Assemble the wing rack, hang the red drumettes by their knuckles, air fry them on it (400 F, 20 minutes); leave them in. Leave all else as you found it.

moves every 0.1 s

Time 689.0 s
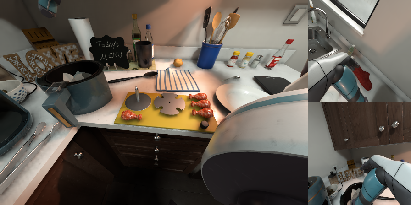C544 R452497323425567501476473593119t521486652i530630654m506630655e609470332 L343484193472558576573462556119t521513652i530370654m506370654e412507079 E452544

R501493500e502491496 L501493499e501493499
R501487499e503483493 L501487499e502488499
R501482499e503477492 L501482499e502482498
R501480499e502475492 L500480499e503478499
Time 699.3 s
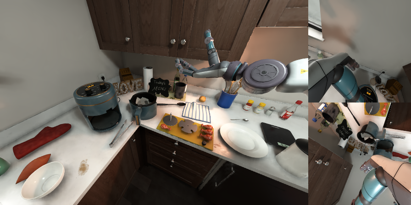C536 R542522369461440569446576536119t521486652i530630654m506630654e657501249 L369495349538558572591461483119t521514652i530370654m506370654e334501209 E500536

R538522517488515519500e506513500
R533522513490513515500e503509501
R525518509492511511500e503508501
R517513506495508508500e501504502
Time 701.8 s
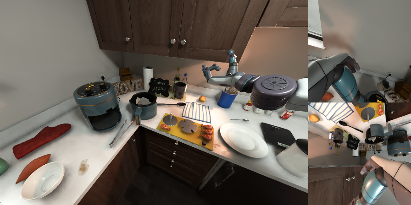C536 R575535375502448585439567542063t522500654i522612655m508555593e665514238 L359503343532568567595476480095t522500653i530385655m506384654e332511204 E500536

R545507492499510502500t500511500i500490500e517552469 L474526482493505516500t500490500i500510500m500511500e511488464
R544509492498509501500t500511500i500489500e516569471 L477528484493505515500t500489500i500510500m500511500e509494472
R536508494499508501500t500511500i500489500e511571476 L483523490494505513500t500489500i500510500m500511500
R527505495499507502500t500510500i500489500e504575482 L488518496495505510500t500489500i500511500m500511500
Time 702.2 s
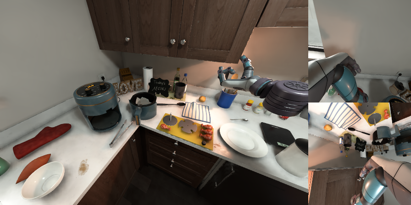C536 R592538372513449585443566548043t522513654i522598655m508555593e670539227 L349514337522578559596493473069t522487653i530398655m506398654e334508192 E500536

R520506495499506501500t500510500i501489500 L491517500495505509500t500490500i500509500m500505500
R518506496499505501500t500509500i501490500 L493518501495505508500t500498500i500504500m500505500
R521506495499505501500t500510500i500495500e495546490 L494516499495505508500t500498500i500503500m500503500
R522505494500505501500t500501500i500499500 L495515499495505508500t500501500i500503500m500501500e504493495
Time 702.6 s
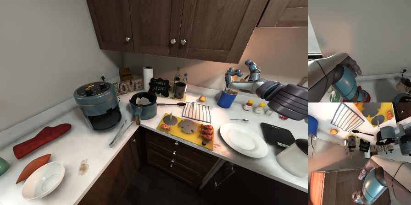C536 R601540370520451585445566551025t522525654i523587655m508555593e670563222 L346521336517584552594502466054t522480653i530406655m506406654e336508190 E500536

R525509493499507502500t500507498i501490498m500500498 L497518501495506509500t500491499i500508499m500502499e505489497
R538520490497513504500t500501500i500498500m500499500 L502529512492512515500t500498500i500500499m500501500e500492508
R546535490495517506500t500504500 L510542524488519519500t500495500i500502500m500503500
R531550496491517508500t500504500i500498500m500500501 L519547536487522520500t500502500i500496500m500500501
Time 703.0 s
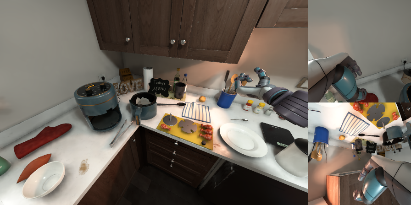C536 R615548366535455582451566557020t522528653i523584654m508554593e666578217 L346533340507591540585515450047t522475653i530409654m506407654e335505195 E500536

R508556505488515508500t500499500i500501500 L523542542489521518500
R490550508488511506500t500501500i500502500e503485529 L522533538492517514500m500499500
R483540507489507503500e500498529 L517525530494513509500
R479532504490503502500e491525527 L514516521496509507500
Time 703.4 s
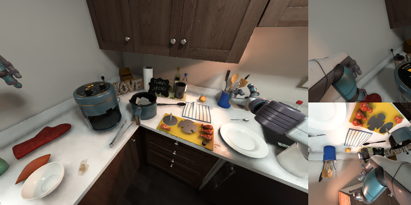C536 R616568367551471581454570554019t522530653i523585654m508554593e667578223 L355547352496596527566523429049t522477653i530407654m506407655e331511210 E500536

R478531503490501502500e486537526 L514513517497508506500
R472536503488500502500e483538529 L515514517497508506500
R465541504486500501500e481536533 L514515520496508505500
R457545503483499500500e476537537 L512515521496507505500e505485520
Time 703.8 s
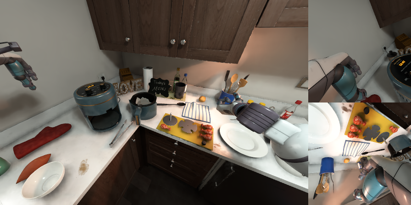C536 R604583369552485584453577543018t522531653i523585655m508554593e660593236 L360552360490597523556524421049t521477653i530407654m506407654e329514222 E500536

R451550499480497499500e473538540 L509513517497506504500e506481516
R448552495478496497500e469537542 L507507511499504503500
R447556493475495496500e465536545 L504503504500502501500
R448554494473495494500e461532548
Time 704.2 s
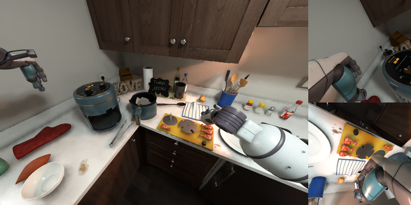C536 R584605368548508587455588516018t522531653i523585655m508554593e648608252 L363556365487597520550524417049t522477653i530407654m506407654e332507227 E500536

R449556492470494492500e458528548
R452554491469493491500e458524546 L499501500
R458547489471492492500
R465538488475493494500
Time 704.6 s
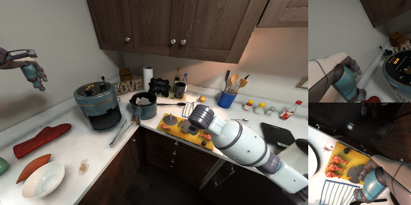C536 R564628364542538583466591476018t522531653i523585655m508554593e633617270 L363557365487597521550524417049t522477653i530407654m506407654e332508227 E500536

R473527488479494495500e477504527
R480520490484495496500e488492524
R487513493489496497500e497487519
R493509496492498499500e500490512
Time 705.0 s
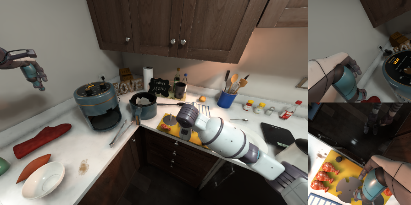C536 R555637360539553575474585454018t522531653i523585655m508554593e627616280 L363556365487597521550524417049t522477653i530407654m506407654e332508227 E500536

R497505498
hold
hold
hold
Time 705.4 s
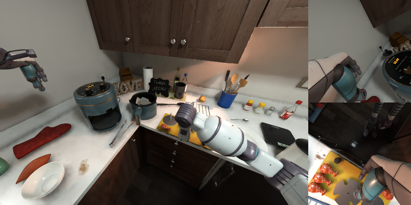C536 R554638360538556574475583450018t522531653i523585655m508554593e626615281 L363556365487597521550524417049t522477653i530407654m506407654e332508227 E500536

hold
hold
Re502496502
Re508486506
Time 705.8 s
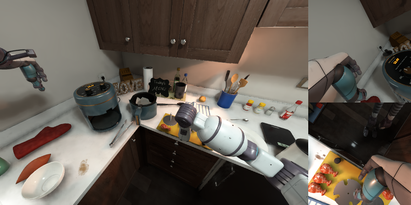C536 R554638359538556574474583450018t522531653i523585655m508554593e627615281 L363556365487597521550524417049t522477653i530407654m506407654e332508226 E500536

Re512476509
Re514471510
Re513470510
Re512470510
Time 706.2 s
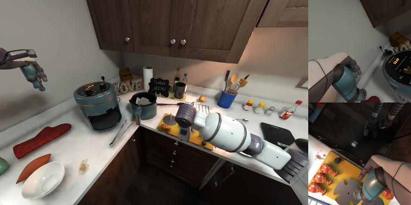C536 R554639360538556574475583451018t522531653i523585655m508554593e632605285 L363556365487597521550524417049t522477653i530407654m506407654e332508227 E500536

Re511471510
R500499501e510471510
Re509471510
Re508470510
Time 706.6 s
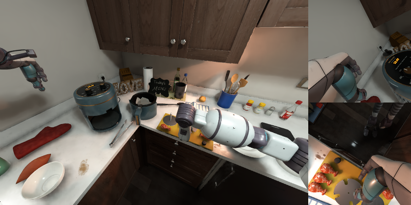C536 R554638360538555574475583451018t522531653i523585655m508554593e636593289 L363556365487597521550524417049t522477653i530407654m506407654e332508227 E500536

Re507471509
Re506472509
Re505471508
R501500500e504471508
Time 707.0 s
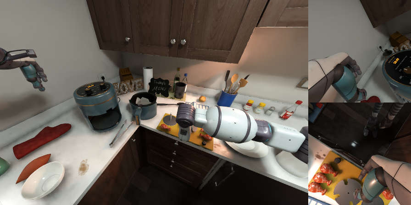C536 R554639360538556574475583450018t522531653i523585655m508554593e638582293 L363556365487597521550524417049t522477653i530407654m506407654e332508227 E500536

Re503471508
Re502472509
Re500472509
Re499472508
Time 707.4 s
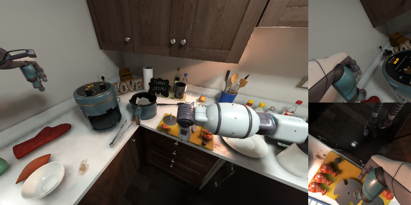C536 R554639359538556574475583450018t522531653i523585655m508554593e639570296 L363556365487597521550524417049t522477653i530407654m506407654e332508226 E500536

Re499474507
R500499500
hold
R500500500500501500500
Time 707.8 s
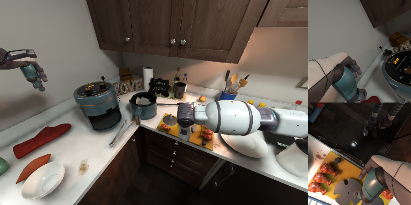C536 R554638360538556574475583450018t522531653i523585655m508554593e638563298 L363556365487597521550524417049t522477653i530407654m506407654e332508227 E500536

hold
hold
hold
R502507506498499501500
R504515512496499502500
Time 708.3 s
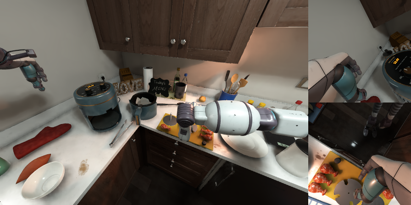C536 R554639360538556573475583450018t522531653i523585655m508554593e638564298 L363556365487597521550524417049t522477653i530407654m506407654e332508227 E500536

R505519514494499503500
R504518513495499503500
R502515509497499502500
R501513504
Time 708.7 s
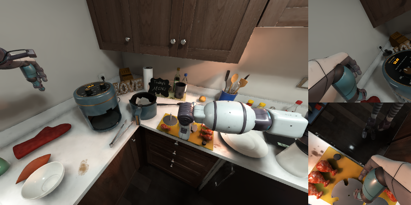C536 R556647365535562570472578444018t522531653i523585655m508554593e638566298 L363556365487597521550524417049t522477653i530407654m506407654e332508226 E500536

R500510501e499501501
R500509500
R500506501
R501504500i499500500
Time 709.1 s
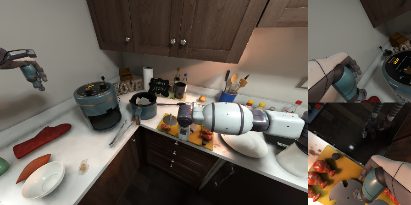C536 R555650366535562570473578444017t522531653i523583654m508554593e637567299 L363556365487597521550524417049t522477653i530407654m506407654e332508227 E500536

Ri499503501
hold
Ri499505501
R501500501
R501498501500500500500i499506501
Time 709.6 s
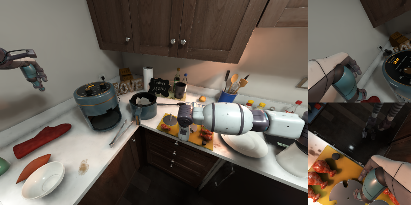C536 R556650366535563570472578444017t522531653i523583654m508554593e637567299 L363556365487597521550524417049t522477653i530407654m506407654e332508227 E500536

R502497504i499506501
R505497509i499506501
R508499514
R508500516
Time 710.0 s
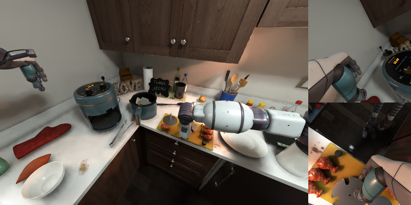C536 R558649369535563570472578444019t522531653i522587655m508554593e637566299 L363556365487597521550524417049t522477653i530407654m506407654e332508227 E500536

R508501516
R508501516i499501500
R508501517
R508500517i499500500
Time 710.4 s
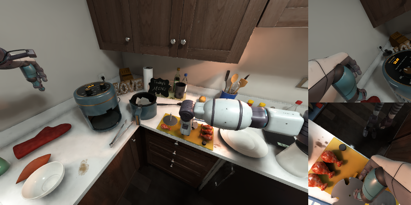C536 R561649376535563569472578443019t522531653i522587655m508554593e637566299 L363556365487597521550524417049t522477653i530407654m506407654e332508227 E500536

R507500515
R506500511
R504500508i500499500
R503500506
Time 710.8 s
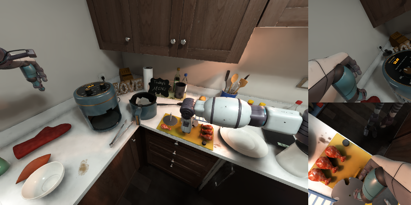C536 R563649380535563570472578444019t522531653i522587655m508554593e637566299 L363556365487597521550524417049t522477653i530407654m506407654e332508227 E500536

hold
R500500500i500499499
R499500498
Ri500499500
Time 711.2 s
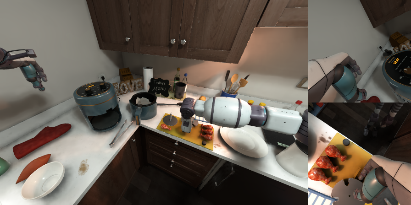C536 R563649380535563570473578444018t522531653i523585654m508554593e637566299 L363556365487597521550524417049t522477653i530407654m506407654e332508226 E500536

hold
hold
hold
hold
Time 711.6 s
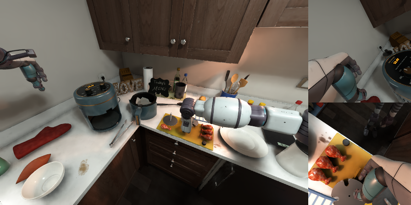C536 R563649380535563570473578444019t522531653i522585655m508554593e637566299 L363556365487597521550524417049t522477653i530407654m506407654e332508227 E500536

R502501504496500502500
R504501508493500504500
R505500511492500504500
R504501510493500504500e496496505
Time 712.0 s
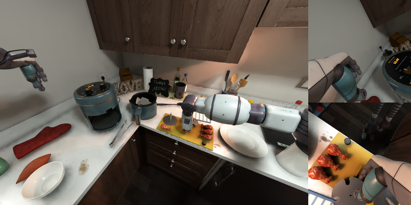C536 R564650383532570564469572437018t522531653i522585655m508554593e636566300 L363556365487597521550524417049t522477653i530407654m506407654e332508227 E500536

R503500508
R503500506
R502500504
R502500504
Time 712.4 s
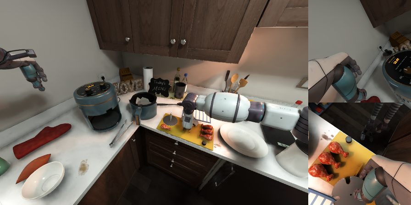C536 R565650385531572562468570436018t522531653i522585655m508554593e635565301 L363556365487597521550524417049t522477653i530407654m506407654e332508227 E500536

R502500503
R502500503
R501500502
hold
